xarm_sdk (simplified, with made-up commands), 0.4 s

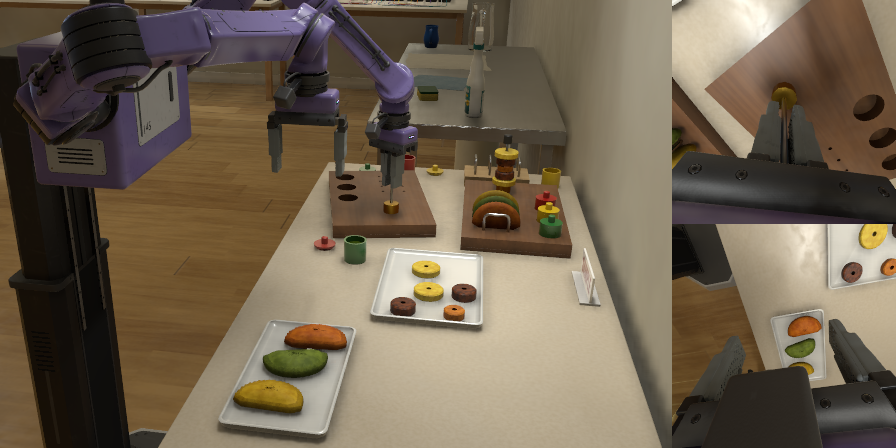R 445 -154 263, 0 0 -100, 100 0 0, 94. L 546 242 106, 0 1 -100, -83 56 0, 14. Base. Camera 692 -1301 649, -16 91 -39, 98 17 1
right.set_servo_cartesian([445.4, -154.1, 262.5, 179.9, -0.1, 90.3])
right.set_gripper_position(850)
left.set_servo_cartesian([545.9, 241.7, 105.7, 180.0, 0.5, -124.1])
left.set_gripper_position(122)
base.move(0.0, 0.0, 0.0)

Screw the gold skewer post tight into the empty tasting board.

right.set_servo_cartesian([445.5, -153.7, 262.6, 179.9, -0.1, 90.2])
left.set_servo_cartesian([545.8, 241.9, 105.5, 179.9, 0.4, -124.1])
left.set_gripper_position(0)
